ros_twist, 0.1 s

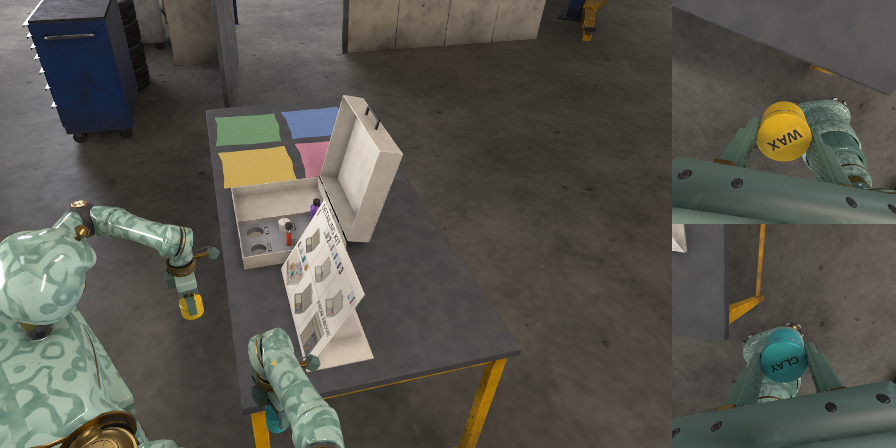R 384 -192 171, -1 0 -100, -9 -100 0, 48. L 402 217 174, 1 0 -100, -33 -94 0, 57. Base. Camera 68 -721 1160, 53 59 -61, 75 -66 1

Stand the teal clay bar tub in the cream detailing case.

right_twist: {linear: {x: 0.000, y: 0.000, z: 0.000}, angular: {x: 0.00, y: 0.00, z: 0.00}}
right_gripper: {position: 0.043}
left_twist: {linear: {x: 0.000, y: 0.000, z: 0.000}, angular: {x: 0.00, y: 0.00, z: 0.00}}
left_gripper: {position: 0.051}
cmd_vel: {linear: {x: -0.006, y: 0.148}, angular: {z: -0.25}}
